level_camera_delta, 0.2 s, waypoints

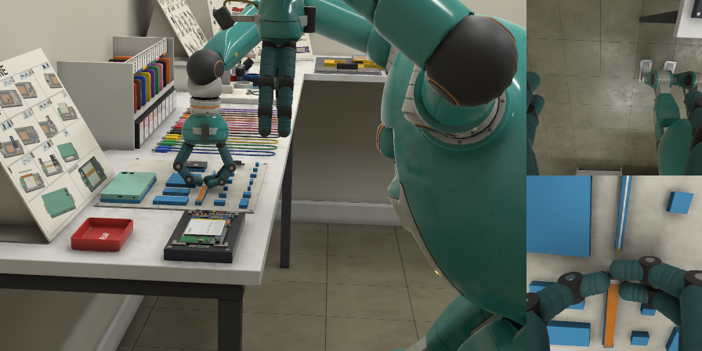R -105 478 1669, 0 100 -3, 100 0 7, 3, tips 0 -12 129, 12 5 129, -12 11 131. L 24 213 1088, 0 100 0, 9 0 100, 126, tips 0 75 145, 12 -74 147, -12 -74 147. Base. Camera 1251, 1 26 96, 100 -2 0

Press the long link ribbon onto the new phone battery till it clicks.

R500498500500500500497t500504497i500500500m500494497 L500500500 B500500500
